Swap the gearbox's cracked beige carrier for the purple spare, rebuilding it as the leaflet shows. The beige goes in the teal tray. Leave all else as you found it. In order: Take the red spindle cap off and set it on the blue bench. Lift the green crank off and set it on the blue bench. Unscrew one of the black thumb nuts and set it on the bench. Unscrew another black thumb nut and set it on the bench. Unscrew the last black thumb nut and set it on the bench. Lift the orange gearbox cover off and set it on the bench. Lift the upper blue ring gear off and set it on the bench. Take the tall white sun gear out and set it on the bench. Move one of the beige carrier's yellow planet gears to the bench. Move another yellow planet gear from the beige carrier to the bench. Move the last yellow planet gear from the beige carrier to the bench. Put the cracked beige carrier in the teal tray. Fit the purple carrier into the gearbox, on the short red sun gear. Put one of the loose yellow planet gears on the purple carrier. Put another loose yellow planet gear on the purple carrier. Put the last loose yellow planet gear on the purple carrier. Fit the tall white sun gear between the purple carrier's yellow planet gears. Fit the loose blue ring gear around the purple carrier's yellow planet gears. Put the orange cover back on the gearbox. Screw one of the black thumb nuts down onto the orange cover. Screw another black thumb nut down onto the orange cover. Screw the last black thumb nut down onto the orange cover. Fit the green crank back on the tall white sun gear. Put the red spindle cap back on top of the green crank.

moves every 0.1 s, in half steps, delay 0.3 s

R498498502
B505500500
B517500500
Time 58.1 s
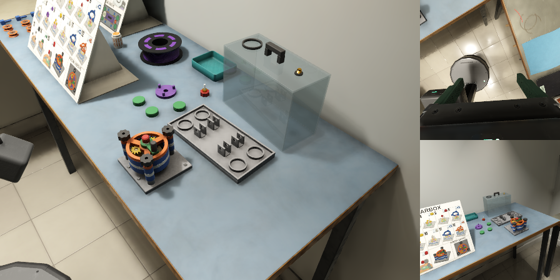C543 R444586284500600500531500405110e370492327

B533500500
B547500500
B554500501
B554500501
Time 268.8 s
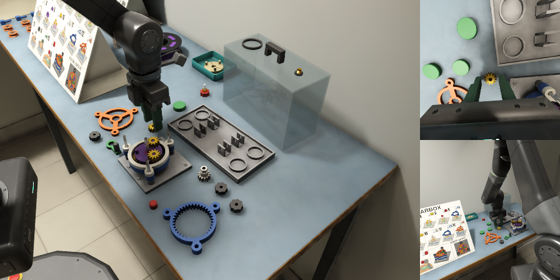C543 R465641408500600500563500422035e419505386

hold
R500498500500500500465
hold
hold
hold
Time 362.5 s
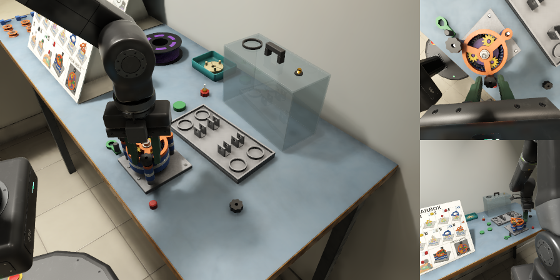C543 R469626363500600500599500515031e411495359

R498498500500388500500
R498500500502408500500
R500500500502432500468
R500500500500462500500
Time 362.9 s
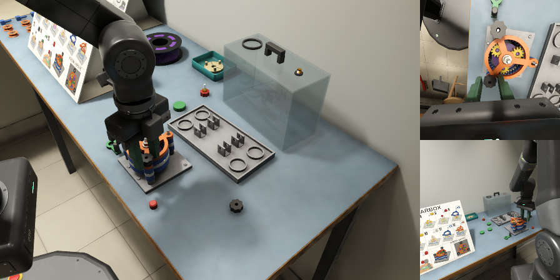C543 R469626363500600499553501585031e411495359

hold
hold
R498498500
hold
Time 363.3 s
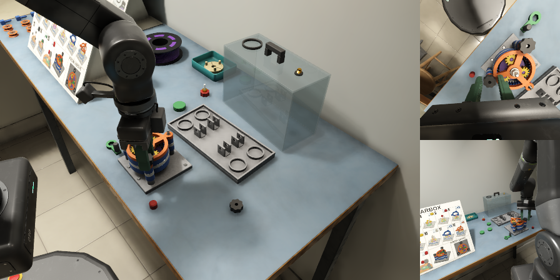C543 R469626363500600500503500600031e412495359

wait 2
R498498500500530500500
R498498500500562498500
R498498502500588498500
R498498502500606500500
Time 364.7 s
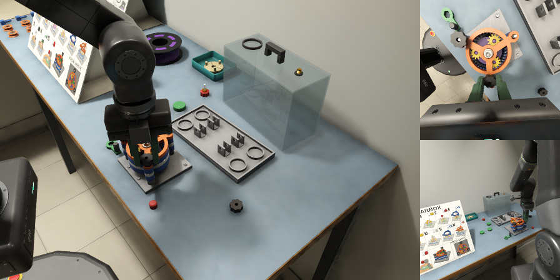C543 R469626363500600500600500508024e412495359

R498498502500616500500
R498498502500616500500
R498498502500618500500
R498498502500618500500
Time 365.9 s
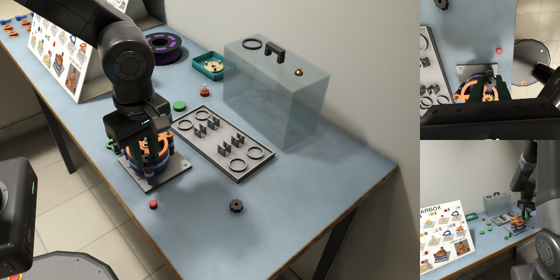C543 R469626363500600500419500442024e411495359

R498498502500592500500
R498498502500566500510
R498498502500536500507
R498498502500514500500
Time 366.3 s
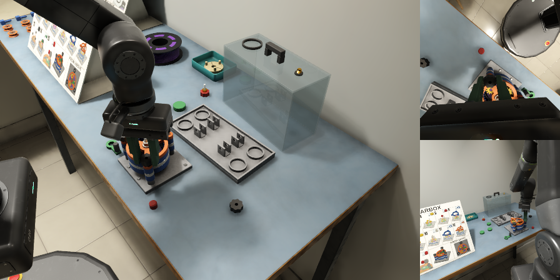C543 R469626363500600500403500524024e412495359

hold
R498498500500494500500
R500500498500470500500
R500500498500442500500
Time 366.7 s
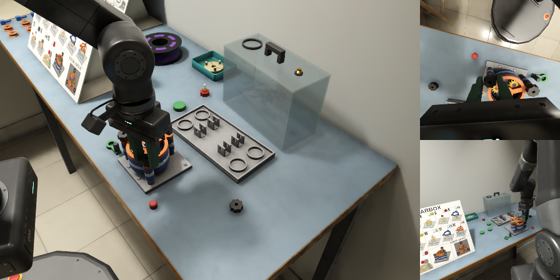C543 R469626363500600500415500553033e411495359

R498500500500414500500
R498498500500394500500
R498498500500384500500
R498498500500382500500
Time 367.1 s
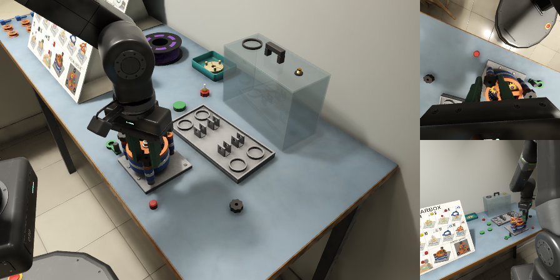C543 R469626363500600500406500534031e412495359

R498500500500384500500
R500500500500384500500
R500500500500382500500
R498498500500382500500
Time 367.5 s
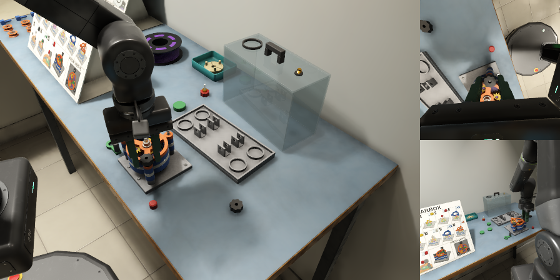C543 R469626363500600500411500454031e411495359

R498498500500384500500
R498500500500384500500
R500500500500382500500
R498500500500382500500
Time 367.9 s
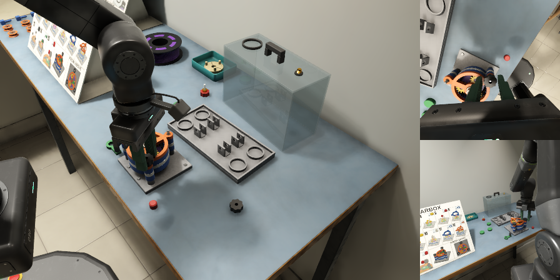C543 R469626363500600500478500403031e411495359

R498498500498384500500
R498498500498384500500
R500500500500384500500
R500500498500382500500
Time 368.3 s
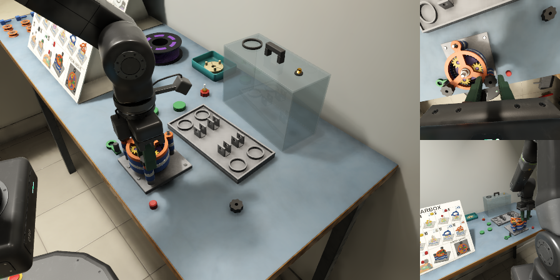C543 R469626363500600501560501420031e412495359

R498500498500382500500
R498498500500384500500
R498498500500384500500
R500498500500382500500
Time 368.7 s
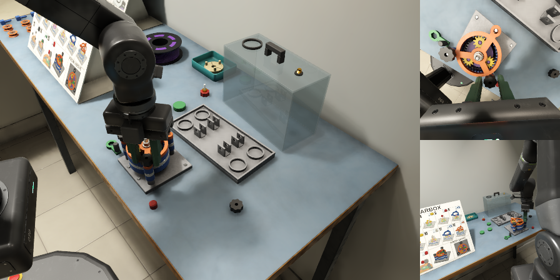C543 R469626363500600500600500493031e412495359

R498500500500382500500
R498500500500388500500
R498500500500408500500
R500498500500432500468
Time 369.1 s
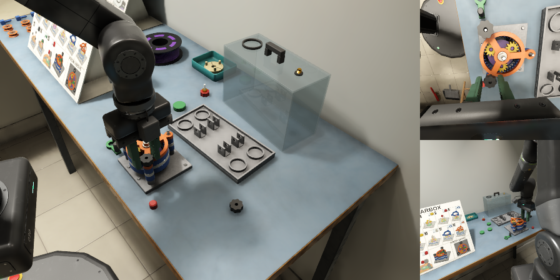C543 R469626363500600500570500572031e412495359

R500498500500464500500
R500500500502488500500
R498500500
hold
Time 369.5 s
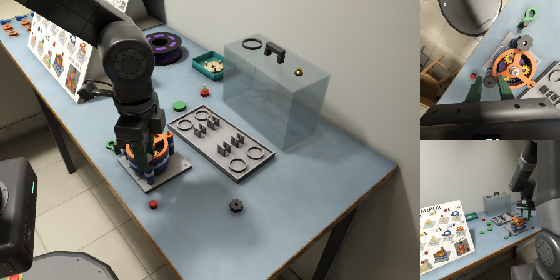C543 R469626363500600499508501600031e412495359

hold
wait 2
R498500500500530500500
R498500500500562500500
R498500500500588500500
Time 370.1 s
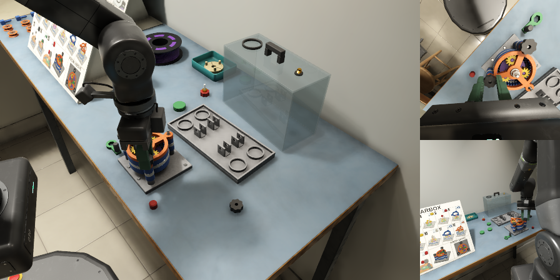C543 R469626363500600500503500600024e412495359

R498500502500606500500
R498500500500614500500
R498500500500616500500
R498500500500618500500
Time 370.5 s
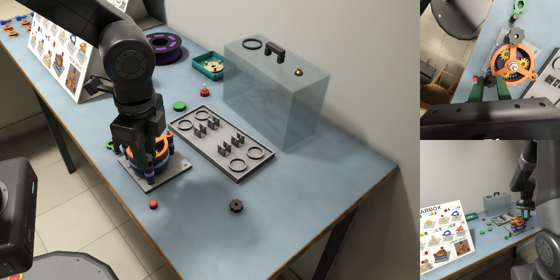C543 R469626363500600500541500591024e412495359

R498500500500618500500
R498500500500616500500
R498500500500616500500
R498500500500618500500
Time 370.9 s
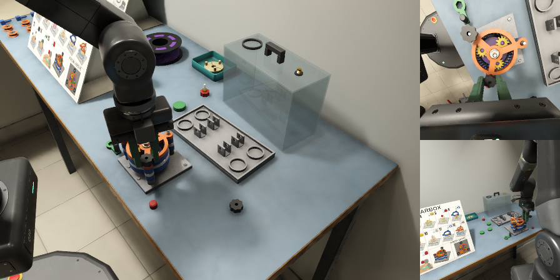C543 R469626363500600500596500529024e412495359

R498500500500618500500
R498500500500616500500
R498500500500616500500
R498500502500618500500
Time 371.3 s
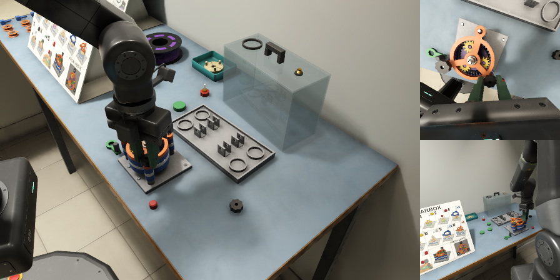C543 R469626363500600500584500445024e412495359

R498500502500618500500
R498500502500618500500
R498500500500616500500
R498500502500616500500
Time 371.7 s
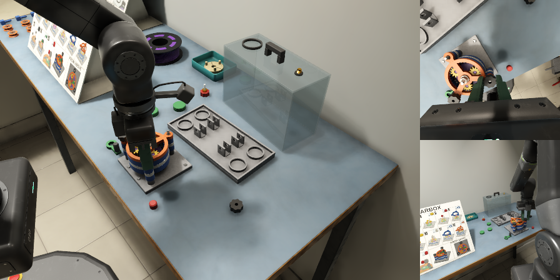C543 R469626363500600500513500401024e412495359

R498500502500618500500
R498500502500618502500
R498500502500618502500
R498500502500618500500
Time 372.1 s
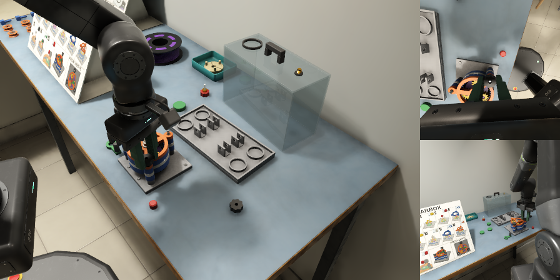C543 R469626363500600500433500426024e411495359

R498500502500614500500
R498500500500596500500
R498500500500572500500
R498500500500542500500
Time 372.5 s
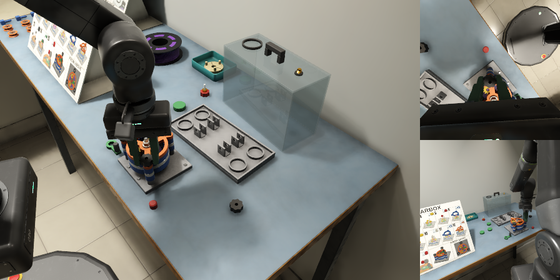C543 R469626363500600500400500502025e412495359

hold
hold
hold
R496500500502502500510
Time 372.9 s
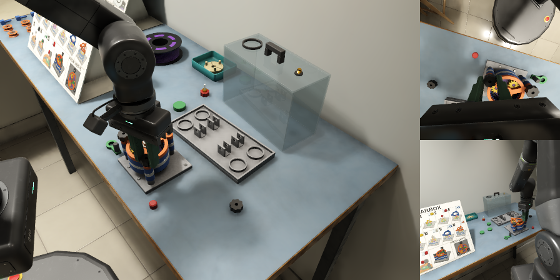C543 R469626363500600500414500551025e412495359

R496500500500502500509
R496500500500502500500
hold
hold
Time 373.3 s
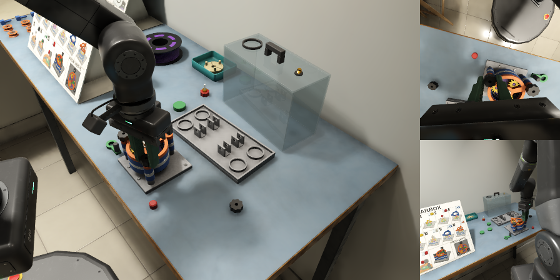C543 R469626363500600500415500553025e412495359

hold
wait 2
R500488500
R500476500500498500500
R500468498500484500500
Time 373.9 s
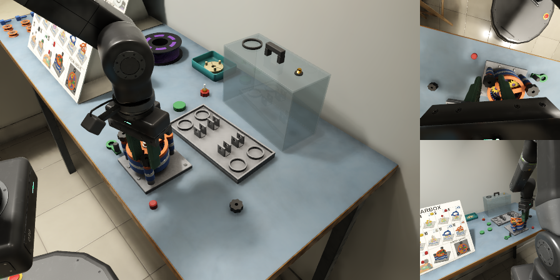C543 R469626363500600500415500553034e412495359

R504468497500466500500
R521474493500446500500
R540482487500428500500
R559492479500410500500
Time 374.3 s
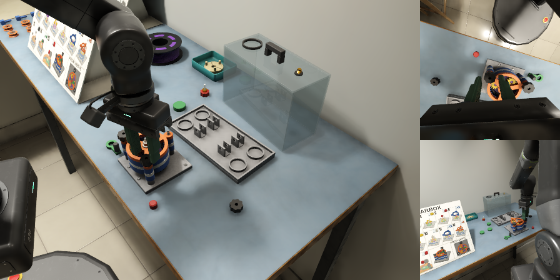C543 R469621363500600500411500546034e408494358

R572498475500398500500
R578500471500392500500
R580500472500390500500
R580498472500390500500
